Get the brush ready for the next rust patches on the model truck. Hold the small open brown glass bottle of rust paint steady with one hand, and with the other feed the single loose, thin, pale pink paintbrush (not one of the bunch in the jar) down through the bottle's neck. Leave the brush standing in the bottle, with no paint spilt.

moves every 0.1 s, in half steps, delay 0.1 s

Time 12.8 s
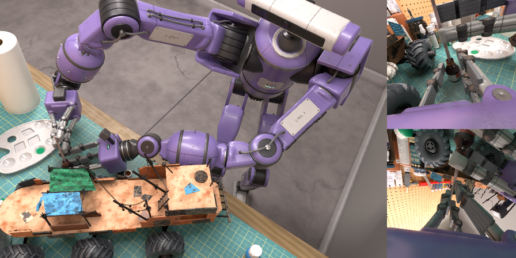C551 R427684379516499401599498516005e466617431 L430708375405527485484500599035e573687382

R500500500
hold
hold
hold
hold
hold
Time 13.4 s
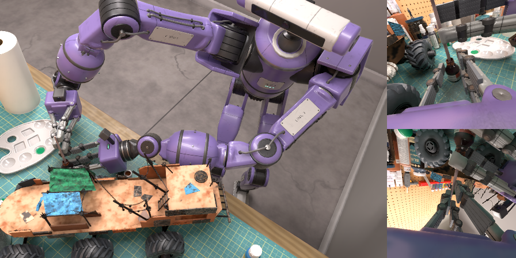C551 R427684379515499401599498516005e466617431 L430708375405527485484500599035e573687382

hold
hold
R499498508
R497494518
R496488529 L500500500500500500515
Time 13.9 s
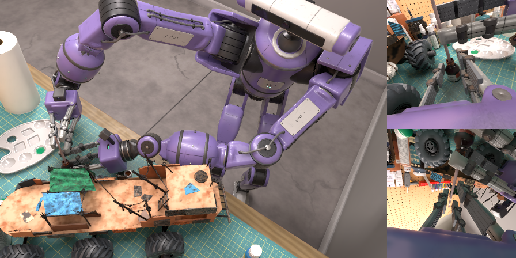C551 R426684379515499401599498516016e466616432 L430708375405527485484500599035e573687382

R493482539
R493476548500500500534
R492474553
R492472550
R493474548
